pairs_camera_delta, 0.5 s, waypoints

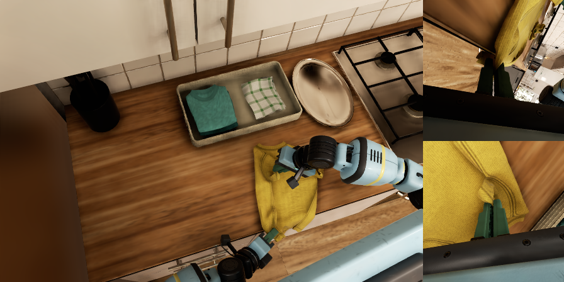R 212 89 1045, -38 28 88, -88 -42 -24, 3. L 186 282 997, 64 -33 69, 36 -67 -65, 5. Base. Camera 1944, 1 -42 -91

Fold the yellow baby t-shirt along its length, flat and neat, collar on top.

R: position x=-31 y=-7 z=-29 rotation rx=-3.4 ry=+10.2 rz=-3.0 grip=-2 | L: position x=+0 y=+0 z=+0 grip=-2
